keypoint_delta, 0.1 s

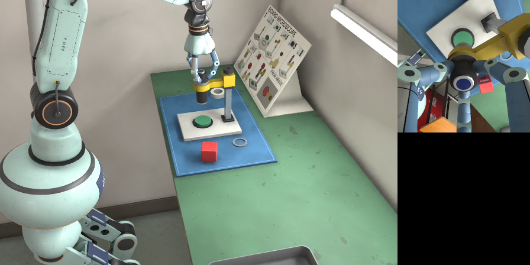R -13 645 1226, 2 100 1, 63 -1 -78, 30, tips 0 -23 146, 20 11 146, -19 12 146. Base. Camera 852, -2 58 82, 100 3 0

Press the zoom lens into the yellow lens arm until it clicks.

R499499500498500503503500496t500497500i503502500m498502500
